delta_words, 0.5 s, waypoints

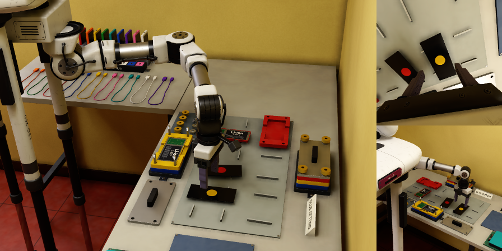R 27 863 1169, -1 100 0, -40 -1 -92, 75. Base. Camera 929, -2 51 86, 100 4 0

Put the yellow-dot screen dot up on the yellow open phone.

R right 5 down 46 near 7 ccw 11 B500500500
